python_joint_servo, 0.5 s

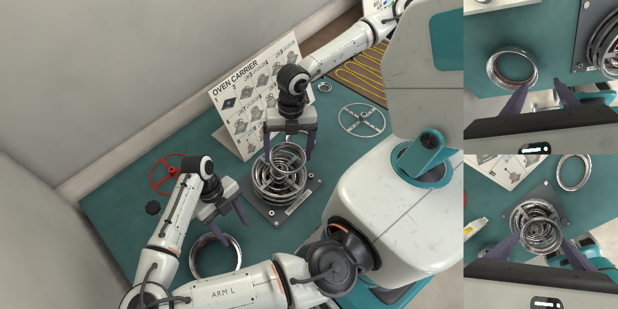R joints 117 10 -106 98 -53 72 114, 344 44 171, -17 12 -98, -59 -81 1, 109. L joints 103 71 -106 122 111 -97 57, 276 298 106, -38 -5 -92, 11 -99 1, 69. Torso joints 384. Base. Camera 31 403 895, 49 -27 -83, -58 -81 -8
right.servo_j([2.048, 0.168, -1.849, 1.708, -0.919, 1.254, 1.995])
right.gripper.move(0.109)
left.servo_j([1.801, 1.235, -1.845, 2.123, 1.942, -1.696, 0.996])
left.gripper.move(0.069)
torso.move(0.384)
base.move(0.000, 0.000, 0.000)

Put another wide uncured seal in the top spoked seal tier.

right.servo_j([1.990, 0.095, -1.902, 1.675, -0.976, 1.160, 2.051])
right.gripper.move(0.099)
left.servo_j([1.794, 1.238, -1.910, 2.122, 1.891, -1.655, 0.957])
torso.move(0.385)
